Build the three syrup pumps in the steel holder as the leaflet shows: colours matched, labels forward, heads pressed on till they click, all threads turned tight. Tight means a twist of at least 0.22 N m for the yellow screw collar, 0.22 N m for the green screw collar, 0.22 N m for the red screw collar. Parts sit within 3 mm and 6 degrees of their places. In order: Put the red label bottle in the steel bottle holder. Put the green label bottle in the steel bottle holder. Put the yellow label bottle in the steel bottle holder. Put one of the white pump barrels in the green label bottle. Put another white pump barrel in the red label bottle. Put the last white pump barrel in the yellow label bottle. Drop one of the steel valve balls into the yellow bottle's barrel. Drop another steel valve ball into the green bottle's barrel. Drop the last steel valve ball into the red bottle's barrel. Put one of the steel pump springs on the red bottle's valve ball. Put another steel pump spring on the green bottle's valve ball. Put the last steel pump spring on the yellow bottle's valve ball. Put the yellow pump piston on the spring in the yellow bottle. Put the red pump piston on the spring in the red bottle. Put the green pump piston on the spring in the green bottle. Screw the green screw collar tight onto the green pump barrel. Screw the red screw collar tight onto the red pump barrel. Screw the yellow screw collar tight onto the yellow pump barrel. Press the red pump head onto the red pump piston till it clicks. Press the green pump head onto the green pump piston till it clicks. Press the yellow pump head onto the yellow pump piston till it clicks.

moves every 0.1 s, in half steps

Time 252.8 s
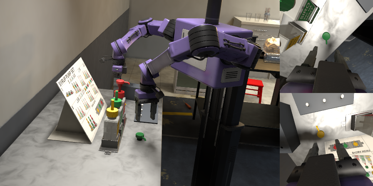C521 R482652654501600500493500400058e517576727 L518653567501600499590499543058e557550507

R510590547 L469578543502450504500
R507554532 L484550523502468504500
R505528518 L493528511
R503512508
hold
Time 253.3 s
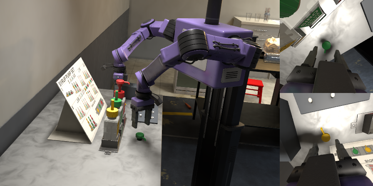C521 R483661659500600500493500400058e522578729 L515661572500600500581500559058e550555514

hold
hold
hold
L500518500
L500538500e491528507
L500560502e485546511
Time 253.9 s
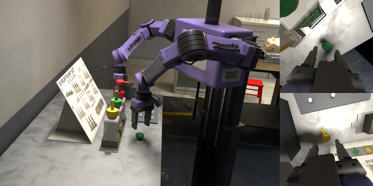C521 R484661659500600500493500400058e522578729 L514663572500600500581500559058e549557515

L500572502e485552511
L500568502e487550511
L502556500
L502534500
hold
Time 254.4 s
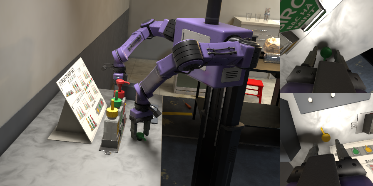C521 R483661659500600500493500400058e522578729 L515675572500600500581500559058e547565517

L500506500
hold
hold
hold
L500500500500500500460
